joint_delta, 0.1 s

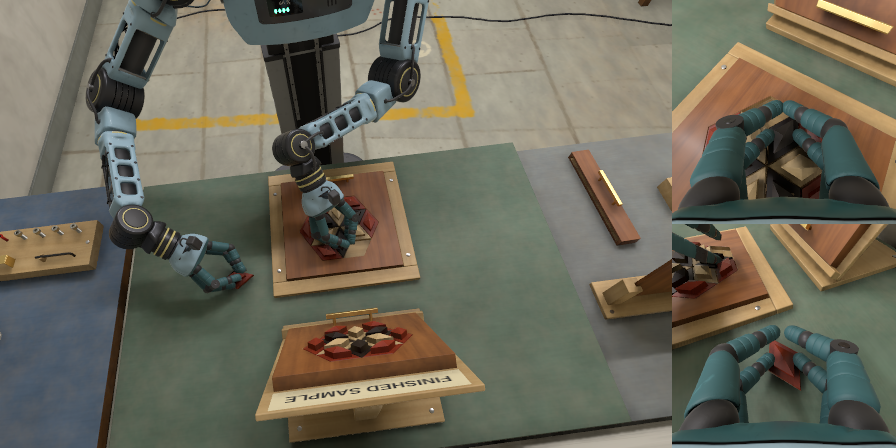R joints 14 47 -20 80 102 -57 15, 534 -267 857, 40 71 -58, 87 -49 0, 3, tips 19 -11 129, 19 8 127, -19 18 131, -19 -18 131. L joints 28 -9 -58 78 -26 -92 169, 514 -28 866, 66 28 -70, 40 -92 0, 0, tips 19 5 130, 19 -8 131, -19 -18 131, -19 18 131. Torso joints 735. Base. Camera 910 -106 1653, -48 8 -87, 23 97 -4

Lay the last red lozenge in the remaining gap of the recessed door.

R498518507530501496528497t500501500i500499500m500488496r500512496 L501500500499502500500500t500497500i500504499m500505498r500494498 B500500500
